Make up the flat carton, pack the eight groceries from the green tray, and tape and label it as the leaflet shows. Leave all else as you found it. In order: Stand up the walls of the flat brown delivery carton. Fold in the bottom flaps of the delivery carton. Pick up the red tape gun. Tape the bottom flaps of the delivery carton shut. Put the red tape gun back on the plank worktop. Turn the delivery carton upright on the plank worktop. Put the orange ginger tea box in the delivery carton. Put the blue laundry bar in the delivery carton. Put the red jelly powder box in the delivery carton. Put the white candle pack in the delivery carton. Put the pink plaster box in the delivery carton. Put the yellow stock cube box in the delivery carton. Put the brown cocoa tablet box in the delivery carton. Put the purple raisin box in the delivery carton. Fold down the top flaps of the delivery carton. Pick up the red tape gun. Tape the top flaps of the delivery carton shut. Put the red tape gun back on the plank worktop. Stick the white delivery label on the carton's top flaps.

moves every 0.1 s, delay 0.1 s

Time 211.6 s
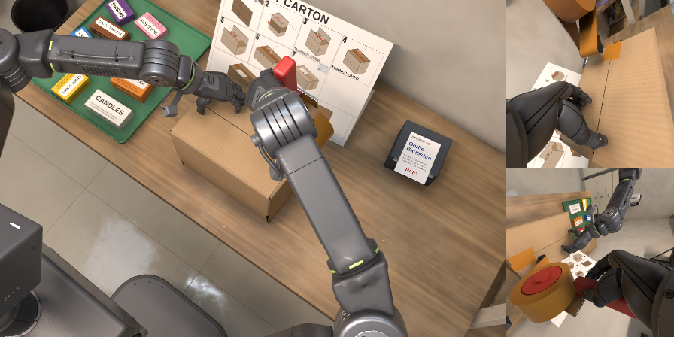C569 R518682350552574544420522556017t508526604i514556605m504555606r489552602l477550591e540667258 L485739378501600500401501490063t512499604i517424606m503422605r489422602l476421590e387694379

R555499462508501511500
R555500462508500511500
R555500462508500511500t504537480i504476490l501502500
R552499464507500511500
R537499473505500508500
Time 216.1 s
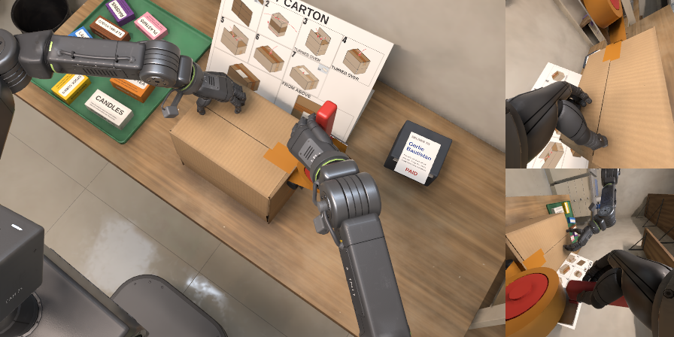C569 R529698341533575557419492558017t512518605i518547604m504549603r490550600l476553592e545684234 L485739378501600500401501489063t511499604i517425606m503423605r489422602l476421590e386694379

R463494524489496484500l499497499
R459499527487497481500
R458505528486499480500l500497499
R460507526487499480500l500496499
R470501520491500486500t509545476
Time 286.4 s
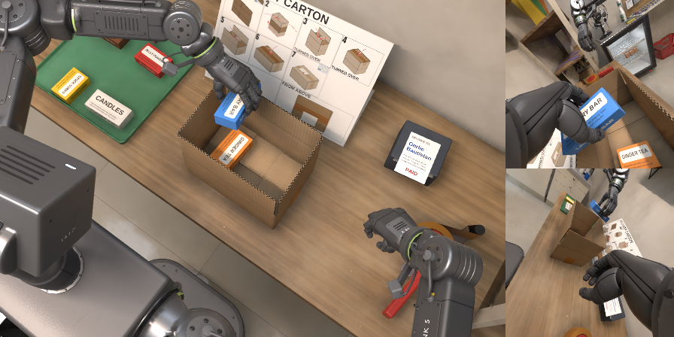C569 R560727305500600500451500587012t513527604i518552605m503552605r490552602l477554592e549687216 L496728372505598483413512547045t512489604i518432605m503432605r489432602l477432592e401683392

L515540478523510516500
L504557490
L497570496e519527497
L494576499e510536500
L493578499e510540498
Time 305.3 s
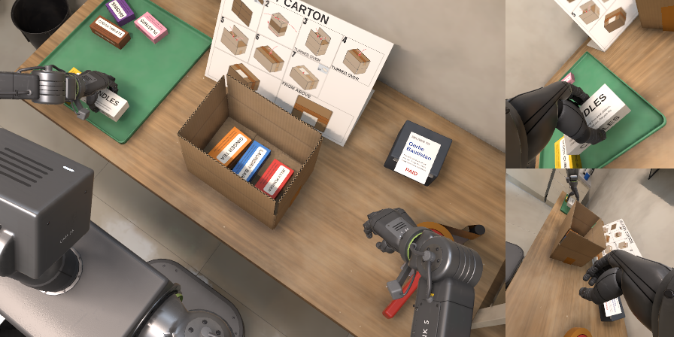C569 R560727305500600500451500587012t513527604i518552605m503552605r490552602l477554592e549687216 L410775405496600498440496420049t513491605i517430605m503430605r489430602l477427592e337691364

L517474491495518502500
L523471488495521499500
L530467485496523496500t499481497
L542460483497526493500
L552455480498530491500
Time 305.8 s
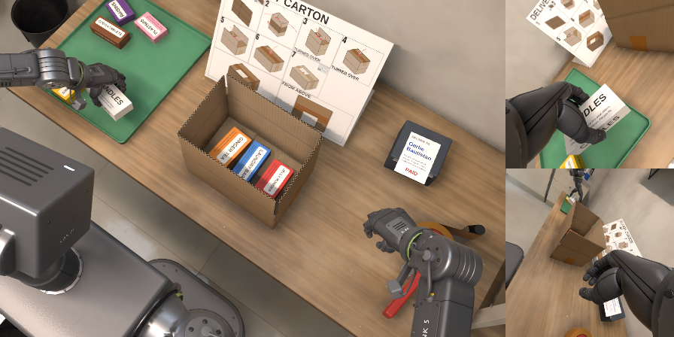C569 R560727305500600500451500587012t513527604i518552605m503552605r490552602l477554592e549687216 L417765401492599493422490438049t513491605i517430605m503430605r489430602l477427592e337690364

L563449479500533489500
L571446478501534489500
Re500500501 L578445479502535491500e547486541
L582448478503534494500e559483545
L584452477503534498500e574479546
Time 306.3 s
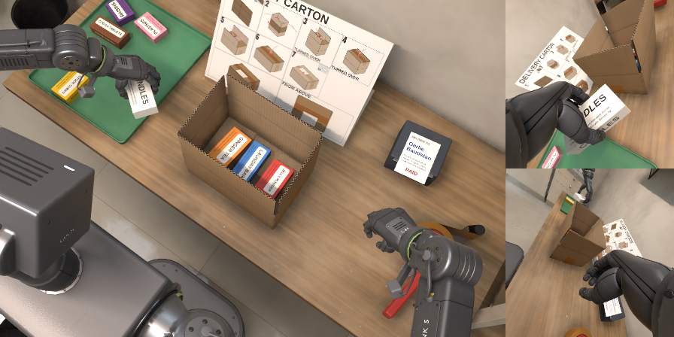C569 R560727305500600500451500587012t513527604i518552605m503552605r490552602l477554592e549687216 L442746393502600494403500477049t512491604i517430605m503430605r489430602l477427592e347688374

L585457474504532501500e582476541
L582464470504531505500
L577473467505530509500
L568483464507530514500
L559494464509530518500e598482505
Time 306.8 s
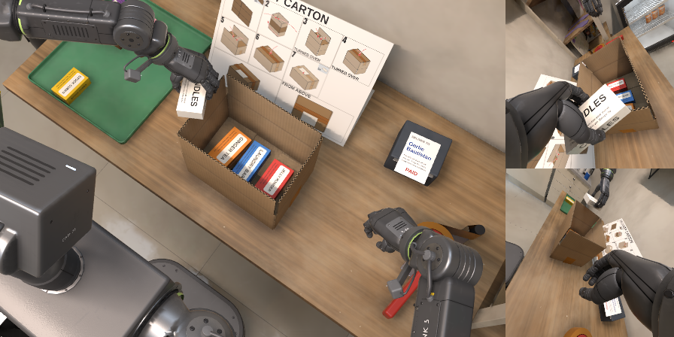C569 R560727305500600500451500587012t513527604i518552605m503552605r490552602l477554592e549687216 L474730383497600498402497522049t512491604i517430605m503430605r489430602l477427592e380679390

L544508469513529524500e594482495
L529522477515527526500
L513542488513519520500
L502559496
L494573502504504504500e515533500
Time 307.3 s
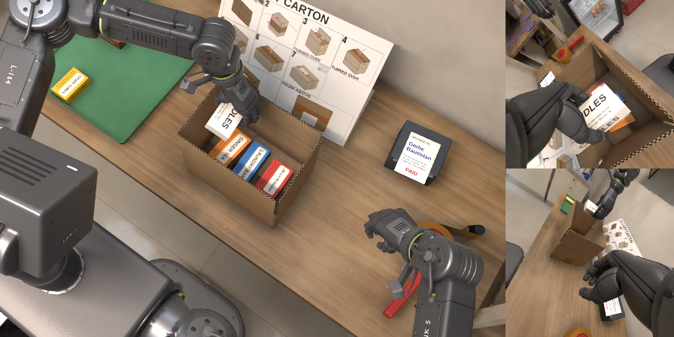C569 R560727304499600500451500587012t513527604i518552605m503552605r490552602l477554592e549687216 L491734373470593520423464553049t512491604i517430605m503430605r489430602l477427592e415674389

L491578504e508538501
Re501501502 L490581505e506540500
L491578504e506542498
L493560503e503533498
L494540501e502522498
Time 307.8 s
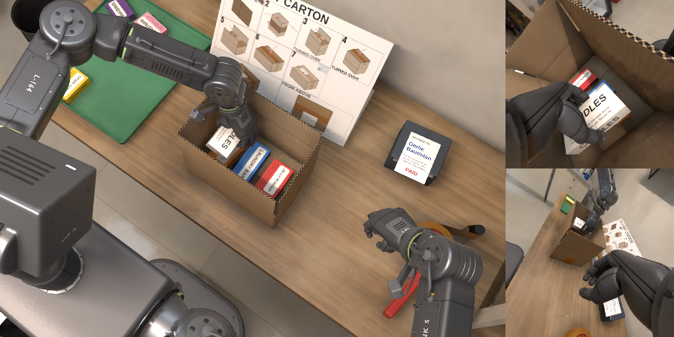C569 R560727305500600500451500587012t513527604i518552605m503552605r490552602l477554592e549687216 L489764375466591524427459554049t512491604i517430605m503430605r489430602l477427592e419689388

L495524501
L496516501t501485499i499508500m501504500r501502500
Lt500495500i500503500m500501500r500501500
L498505500t500501500i500499500m500499500r500499500
Lt500501500i500499500r500499500l500499500
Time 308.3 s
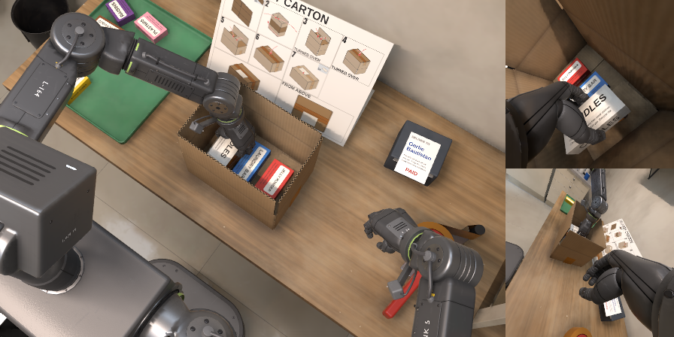C569 R560727305500600500451500587012t513527604i518552605m503552605r490552602l477554592e549687216 L488776375467591524426459554050t512492605i517429605m503429605r490430602l477427592e420695388

Lt500502500i500498500m500498500r500498500
Lt500502500i500498500m500498500r500497500
Lt500506500i500495500m500495500r500494500l500497499
Li500496500m500496500
hold
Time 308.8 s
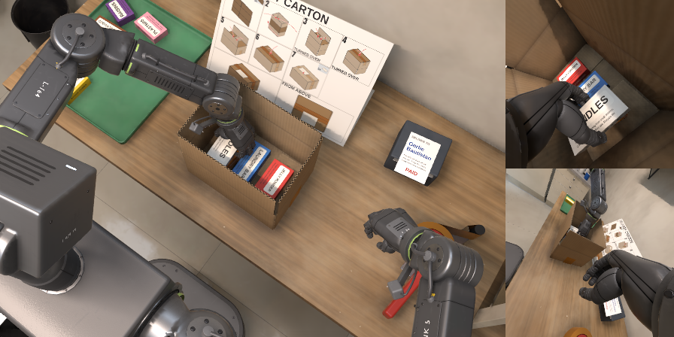C569 R560727305500600500451500587012t513527604i518552605m503552605r490552602l477554592e549687216 L488777375467591524426459554057t512496605i517426605m503426605r489426602l477426592e420695388

Lt500501500l500499500
L499497500t500499500
L499485500
L499469500l500499500
L501446498
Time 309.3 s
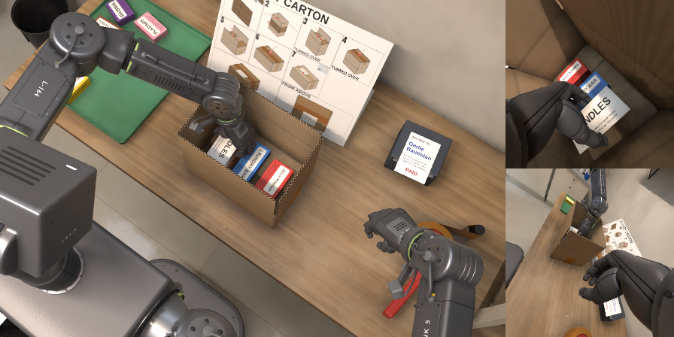C569 R560727305499600500451500587012t513527604i518552605m503552605r490552602l477554592e549687216 L488775375467591524426459554063t512498605i517423605m503423605r490423602l477423591e420695388

L504428496e496462502
L506416495e497454500
L506411495
L502410497
L493415503e489453495
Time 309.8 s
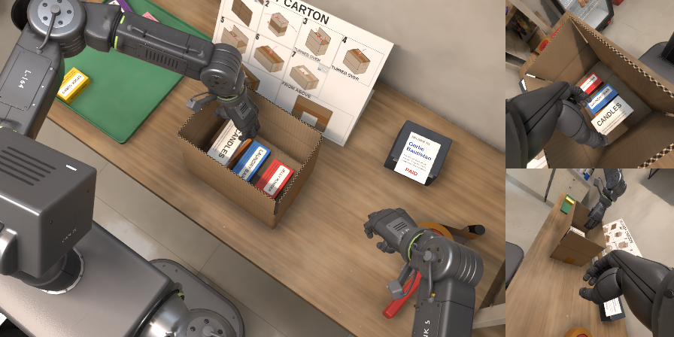C569 R560727305499600500451500587012t513527604i518552605m503552605r490552602l477554592e549687216 L490746374468591524426460554063t512498605i517423605m503423605r490423602l477423591e417681389

L472436518e472460498
L452460532e454470501
L443478538e446481502
L443486536e449487500
L448488532e455488497
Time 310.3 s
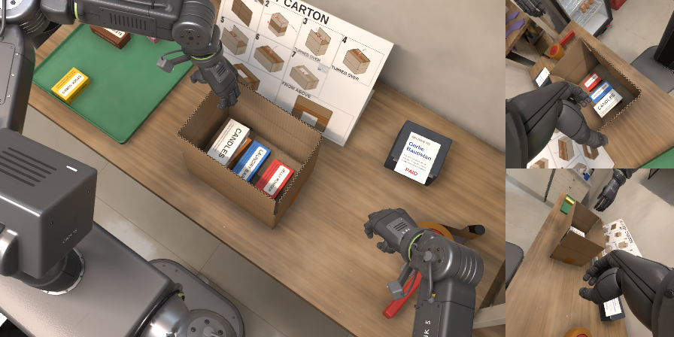C569 R560727305499600500451500587012t513527604i518552605m503552605r490552602l477554592e549687216 L477725383468592524426460554063t512498605i517423605m503423605r490423602l477423591e404666389

L454489528e461491496
L467491520e472493496
L480495511
hold
hold
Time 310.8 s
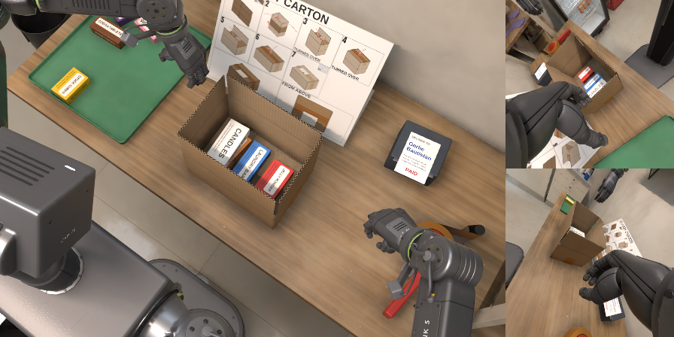C569 R560727305500600500451500587012t513527604i518552605m503552605r490552602l477554592e549687216 L463722392468592524426460554063t512498605i517423605m503423605r490423602l477423591e389663388

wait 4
L498499500
hold
hold
B500504499
L498500500 B499515496
B499530493
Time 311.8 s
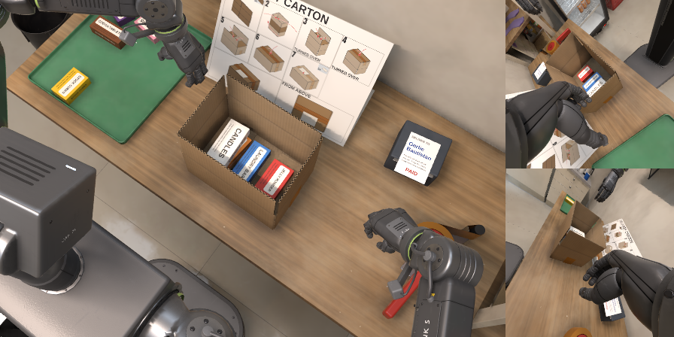C569 R560727305499600500451499587012t513527604i518552605m503552605r490552602l477554592e549687216 L463722392467591524426459554063t512498605i517423605m503423605r490423602l477423591e388663388

B499544490
B498553488
B498557487
B498554487
B499547489
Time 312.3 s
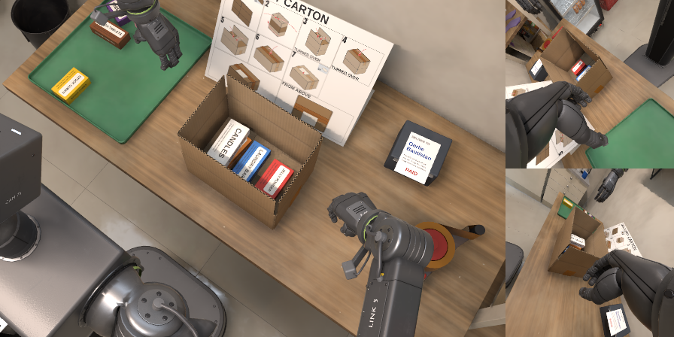C569 R541726313500600500454500589012t513527604i518552605m503552605r490552602l477554592e528687225 L447722405468592525428460557063t512498605i517423605m503423605r490423602l477423591e373663402

B499534492
B499518496
hold
hold
hold
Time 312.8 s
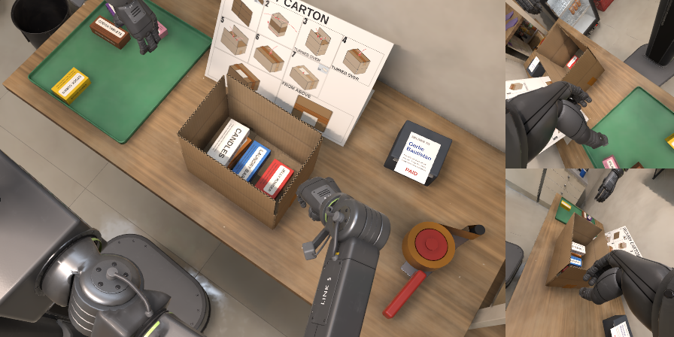C569 R529726319500600500456500590012t513527604i518552605m503552605r490552602l477554592e514687230 L438722413469592526430460558063t512498605i517423605m503423605r490423602l477423591e365663412

hold
hold
hold
hold
hold
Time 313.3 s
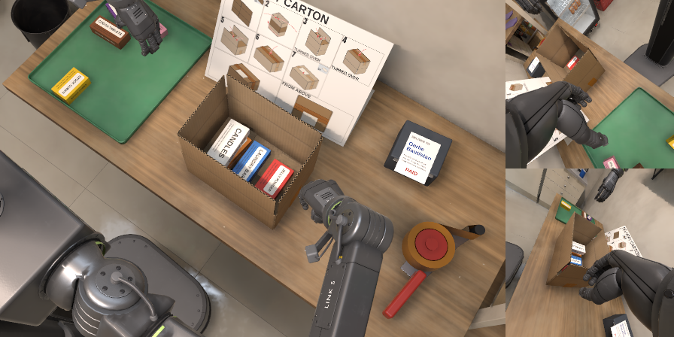C569 R530727318500600500456500590012t513527604i518552605m503552605r490552602l477554592e514687230 L439722412469591526430459558063t512498605i517423605m503423605r490423602l477423591e364663411

hold
hold
hold
L498502503500498499500t500501500i500499500m500499500r500499500l500498499
L497517519501486497500t500503500i500497500m500497500r500497500l500497499
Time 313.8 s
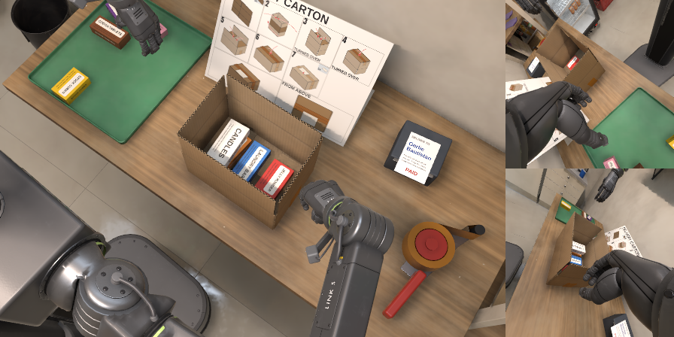C569 R530727318500600500456500590012t513527604i518552605m503552605r490552602l477554592e514687230 L439722412469591526430459558063t512498605i517423605m503423605r490423602l477423591e364663411

L496534538501472493500
L494547554502462491500l499497499
L492554562502457489500e487525505
L490556564503455488500e488524504
L489556564503455487500e492525504
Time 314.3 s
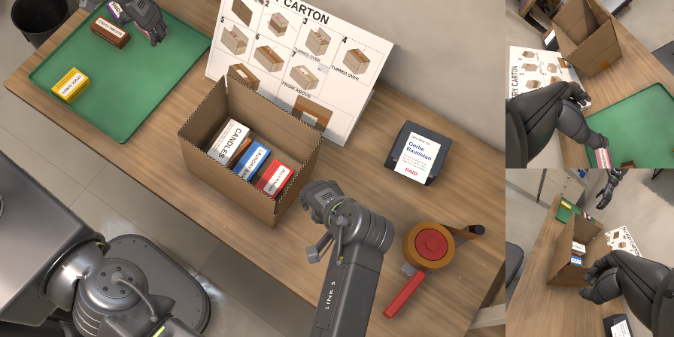C569 R530727318500600500456500590012t513527604i518552605m503552605r490552602l477554592e514687230 L438734426468594516411465530068t512501605i517420605m503421605r490420602l477420590e361669413

L488556564503455486500e493531504
L488556564504455485500e496536504
L486556563503456484500e499536503
L485555562503457484500
L484554560503459483500
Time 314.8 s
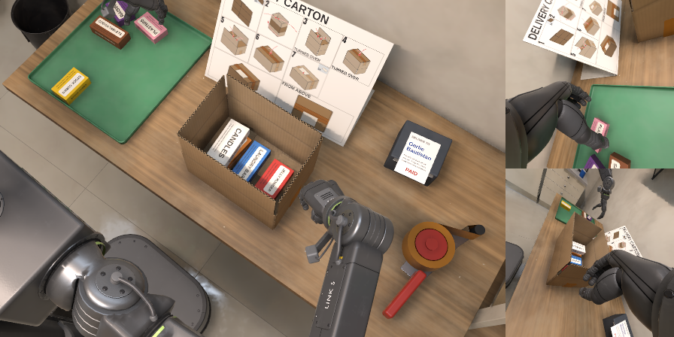C569 R530727318500600500456500590012t513527604i518552605m503552605r490552602l477554592e514687230 L435757451480598502406482470069t512501605i517420605m503421605r490420602l477419590e359681415

L484550555503462483500
L487536539503473487500
L492520522
hold
hold
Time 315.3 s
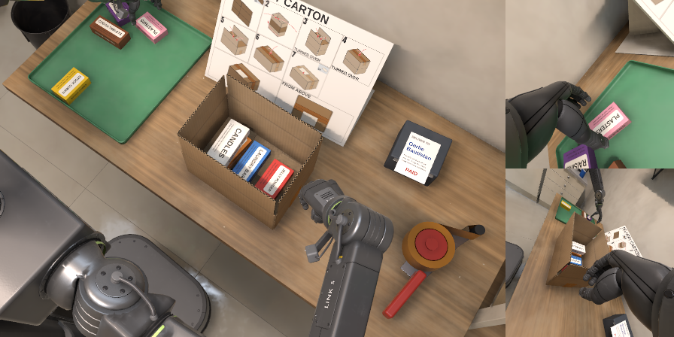C569 R530727318500600500456500590012t513527604i518552605m503552605r490552602l477554592e514687230 L431774470499600499427499432069t512501605i517420605m503421605r490420602l477419590e362693415

hold
hold
hold
hold
L501499499
hold
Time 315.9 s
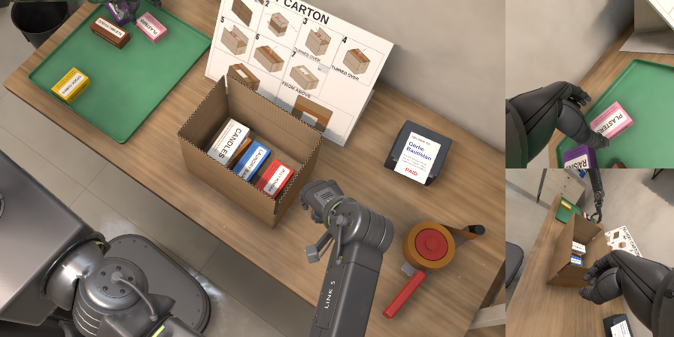C569 R530727318500600500456500590012t513527604i518552605m503552605r490552602l477554592e514687230 L431775471500600500428500431069t512501605i517420605m503421605r490420602l477419590e362693415

hold
hold
hold
L500523497500499500500
L501543495
L501548495
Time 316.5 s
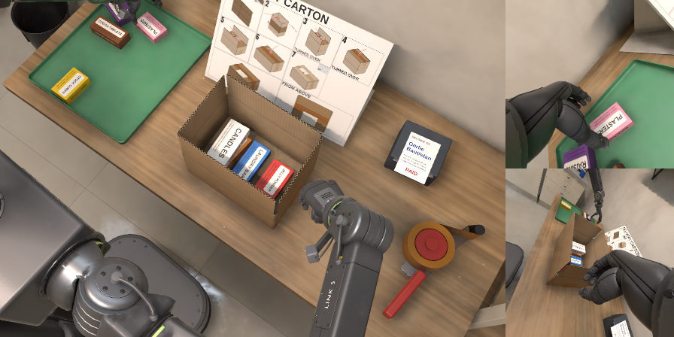C569 R530727318500600500456500590012t513527604i518552605m503552605r490552602l477554592e514687230 L431776471500600500428500430069t512501605i517420605m503421605r490420602l477419590e363694415

L500537496t500498500i500503500m500503500r500503500l500502501
L499521498t500492500i500508500m500508500r500509500l500508502
L499509498t500489500i500512500m500512500r500512500l500511502
Lt500489500i500512500m500512500r500512500l500508501
Lt500491500i500505500m500505500r500505500l500505500
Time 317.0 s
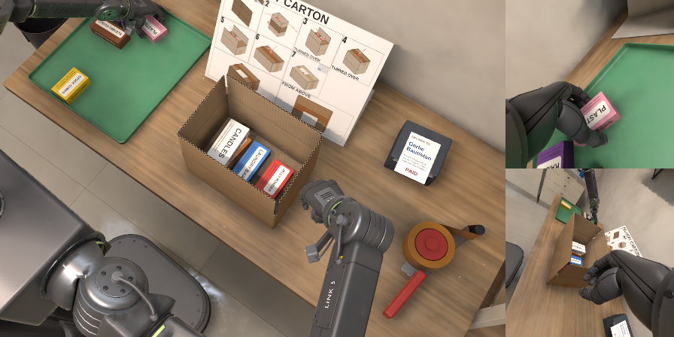C569 R530727318500600500456500590012t513527604i518552605m503552605r490552602l477554592e514687230 L432789470500600500429500430055t512495605i517427605m503427605r490428602l477427592e368702414

Lt500501500r500504500l500504500
Lt500494500i500502500r500501500l500505500
Lt501487499i500506499m500503499
L499498499t501480498i500509499m500505499r500502500
L499492499t501482498
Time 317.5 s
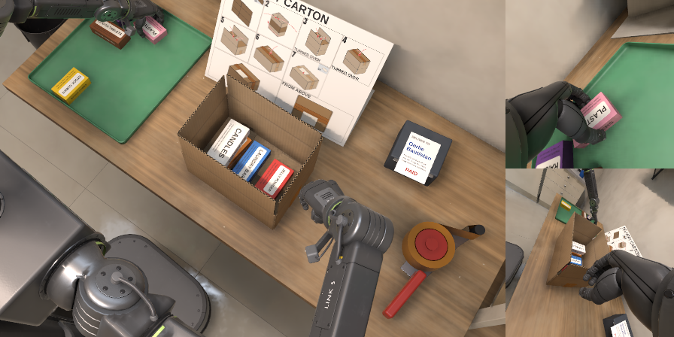C569 R530727318500600500456500590012t513527604i518552605m503552605r490552602l477554592e514687230 L432790470500600500429500430046t513491605i517433605m503432605r489433602l477434592e368703414

L499483499t500481497i500510499m500507499l500502500
L499470499i500511499
L500458497500501500500
L506441489500507501500r500503500
L514429478500513502500
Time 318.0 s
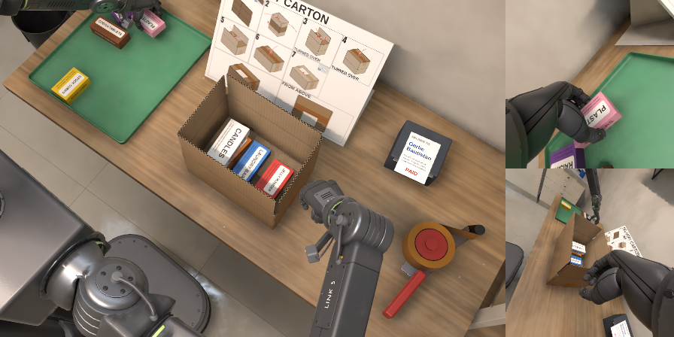C569 R530727318500600500456500590012t513527604i518552605m503552605r490552602l477554592e514687230 L432780469500600500428500430045t513490605i517433605m503433605r489433602l477436592e365698415

L523426462499520502500
L531432447497525503500e490466499
L537442435496528503500
L542451428496529503500
L545459424496529502500
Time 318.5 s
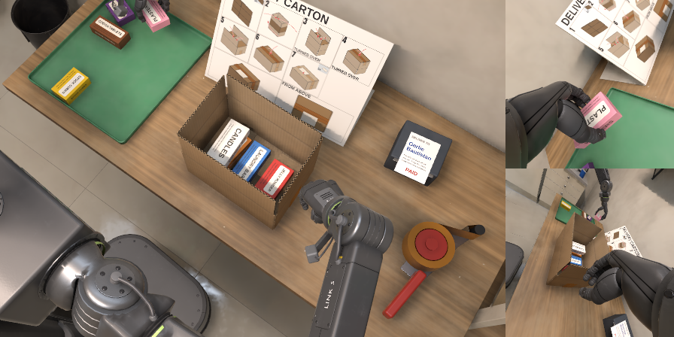C569 R530727318500600500456500590012t513527604i518552605m503552605r490552602l477554592e514687230 L442754452497600499412497453045t513490605i517433605m503433605r489434602l477436592e358684415

L547464422495529502500t498481497l501501500e525485501
L549467422496529502500e535486501
L550469422496528503500e542484499
L553471423497527503500e549486497
L554472423497525502500e555487494
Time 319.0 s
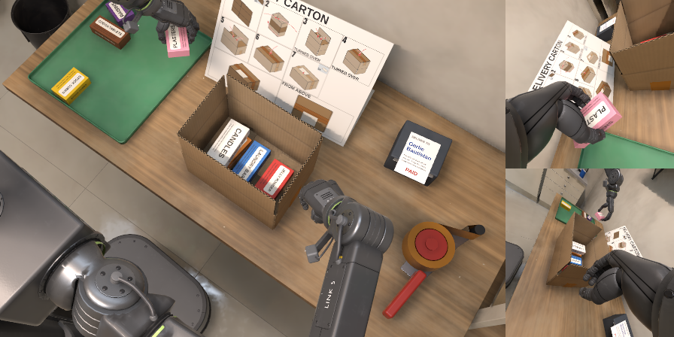C569 R530727318500600500456500590012t513527604i518552605m503552605r490552602l477554592e514687230 L461740422492600497401492490045t512490605i517433605m503433605r489433603l477436592e367678415

L556473424498524502500
L556475424498523501500
L556477424498522501500e565494481
L556479424498521500500e566497476
L555483423499521500500e568499470
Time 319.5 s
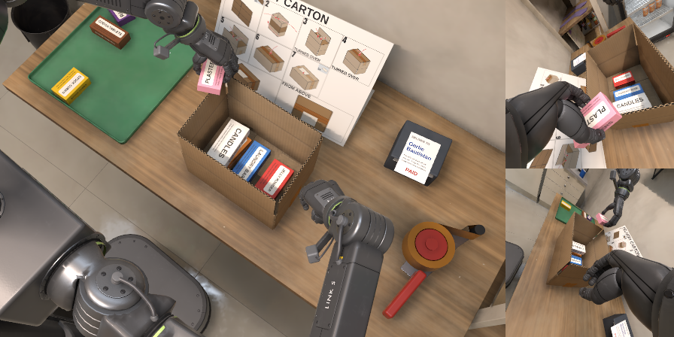C569 R530727318500600500456500590012t513527604i518552605m503552605r490552602l477554592e514687230 L483730393488599498403489522045t512490605i517433605m503433605r489433603l477436592e391673411

L552490423501522501500t500481497m501506499r501503499l499501500e568504464
L544505432504526502500e564511461
L534522445508528502500
L519541466507522501500
L508555484
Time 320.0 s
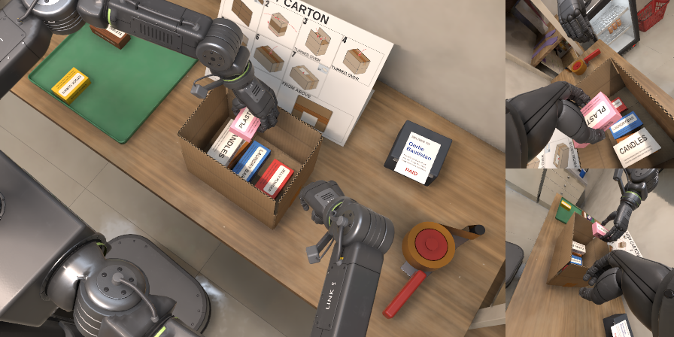C569 R530727318500600500456500590012t513527604i518552605m503552605r490552602l477554592e514687230 L502731366485599506416484553045t512490605i517433605m504433605r490433602l477436592e416675397

L499563496
L496567501e507536496
L495568501
L496568501
L496567501e501549492
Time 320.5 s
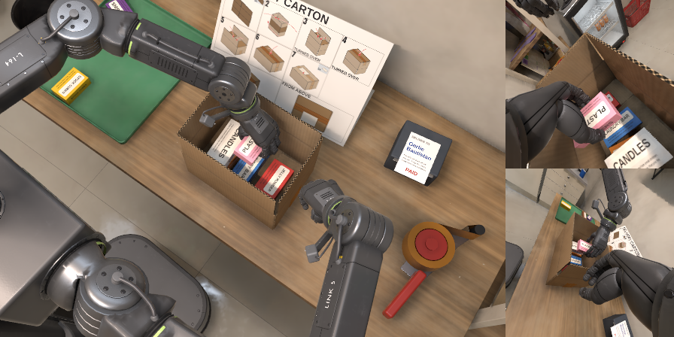C569 R530727318500600500456500590012t513527604i518552605m503552605r490552602l477554592e514687230 L503756364486599510421483558045t512490605i517433605m504433605r490433602l477436592e422688393

L496565501e499556489
L496551501e499548489
L496535501e498536491
L497521500e498524493
L497515500t501485498i500507499m500504499r500502500l500501500e499518494
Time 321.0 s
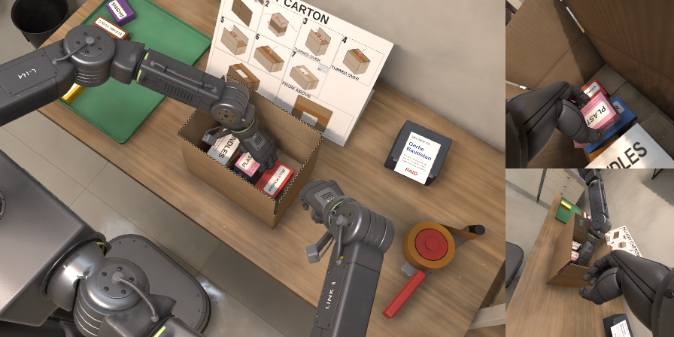C569 R530727318500600500456500590012t513527604i518552605m503552605r490552602l477554592e514687230 L502778365486599510421483558045t512490605i517433605m504433605r490433602l477436592e422707390

Lt500495500i500502500m500501500r500501500e499512496
L498505500t500501500i500499500m500499500r500499500l500499500
Li500499500m500499500r500499500l500498500
Lt500501500i500498500m500498500r500498500l500497500
Lt500502500i500498500m500497500r500497500l500497500
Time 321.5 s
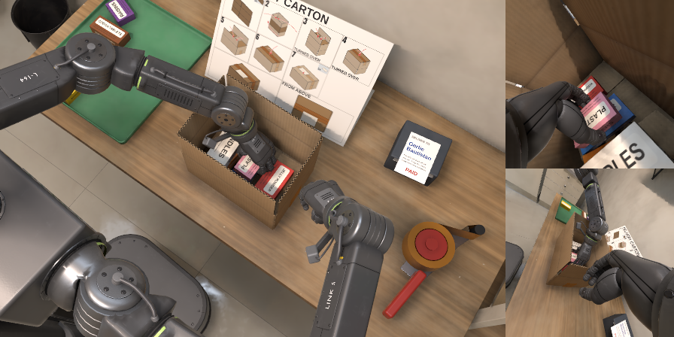C569 R530727318500600500456500590012t513527604i518552605m503552605r490552602l477554592e514687230 L502781365486599510420483558049t512493605i518432605m503432606r490432602l477435592e421711389

Lt500505500i500494500m500494500r500493500l500493500
Ll500490500
Lt500502500
hold
L498497500l500499500
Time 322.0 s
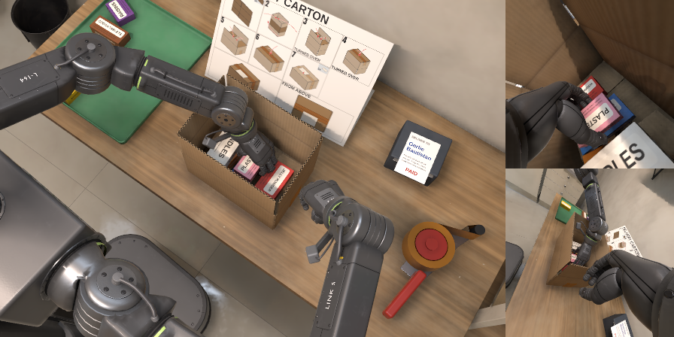C569 R530727318500600500456500590012t513527604i518552605m503552605r490552602l477554592e514687230 L502781365486599510420483558059t512497605i518426605m503426606r490425602l477424591e421711389

L498485500
L499468500
L500443499
L501422498e499457514
L502409498e500449512
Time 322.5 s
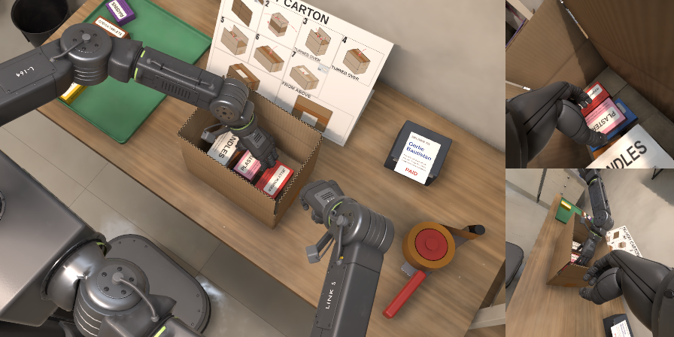C569 R530727318499600500456500590012t513527604i518552605m503552605r490552602l477554592e514687230 L502770365487599510420483558058t512496605i518426605m503426606r490425602l477423591e420707391

L501403497e502447508
Re501501501 L498402499e500448505
L491406504e494450507
L471428519
L449456535t500503500i500496500m500496500r500496500l500497499
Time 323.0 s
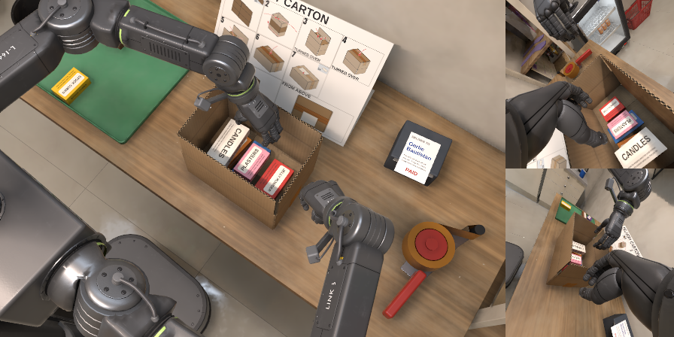C569 R530727318499600500456500590012t513527604i518552605m503552605r490552602l477554592e514687230 L502733365487599510420483558058t512496605i518426605m503426606r490425602l477423591e419687396

L434486544495502499500t500507500i500492500m500492500r500492500l500494497
L427507546490504497500
L425520543487505495500e419530534
L424527541487505494500e414531526
L422531539489504495500
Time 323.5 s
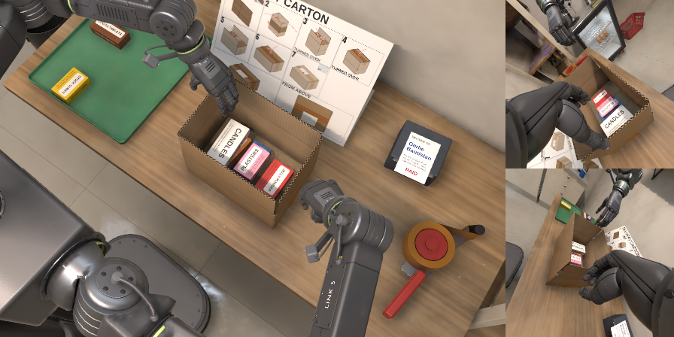C569 R530727318499600500456500590012t513527604i518552605m503552605r490552602l477554592e514687230 L477730381491600502422492562073t512503605i518418605m503418606r490417602l477420590e395687411

L421533538491504496500
L420534538494503497500
L420535537496502498500e424516494
L420536536497501499500
L420536535498500499500
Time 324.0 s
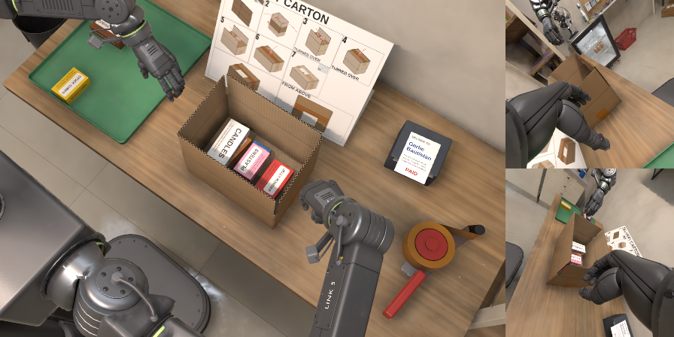C569 R530727318499600500456499590012t513527604i518552605m503552605r490552602l477554592e514687230 L447743396497600492425503566073t512503605i518418605m503418606r490417602l477420590e361697415

L419537534
L419537533500499499500
L418538531501499499500
L418538530502498499500
L418538529504497499500
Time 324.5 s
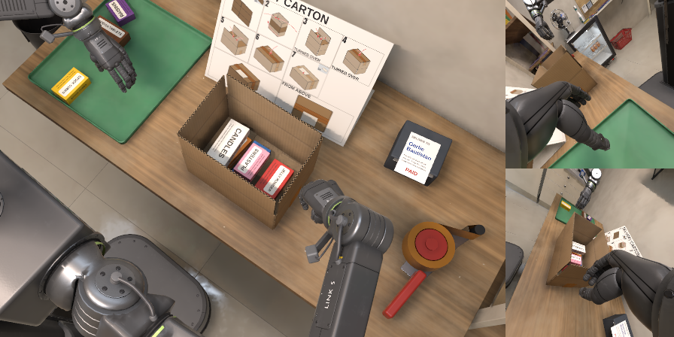C569 R530727318499600500456500590012t513527604i518552605m503552605r490552602l477554592e514687230 L416758410500600491424506565073t512503605i518418605m503418606r490417602l477420590e335699407

L419537529505497500500
L418536528506497501500
L422533525507497501500
L443524517
L467513509
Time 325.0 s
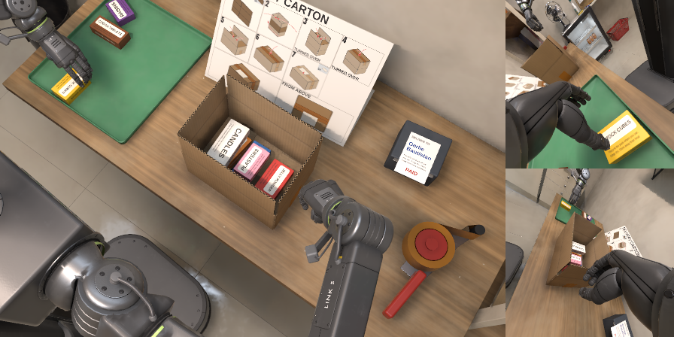C569 R530727318500600500456500590012t513527604i518552605m503552605r490552602l477554592e514687230 L385772422501600498422502562073t512503605i518418605m503418606r490417602l477420590e319696397

hold
L496501500501500501500
hold
hold
L501523498
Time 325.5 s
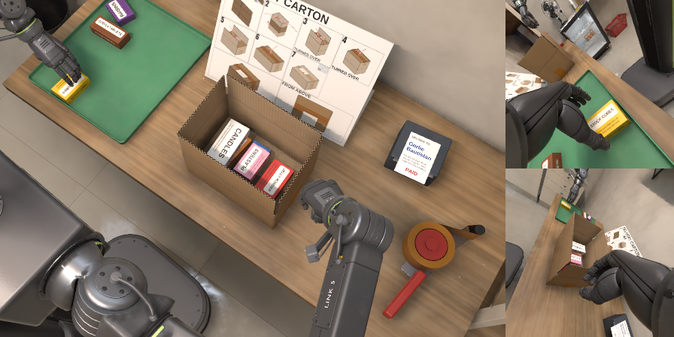C569 R530727318500600500456500590012t513527604i518552605m503552605r490552602l477554592e514687230 L380774423500600500421500562073t512503605i518418605m503418606r490417602l477420590e317695395

L503543496e516517511
L503548496e517518511
L502536497t500498500i500502500m500502500r500502500l499504502
L500520498t500492500i500508500m500508500r500508500l499506502
Lt500489500i500511500m500511500r500512500
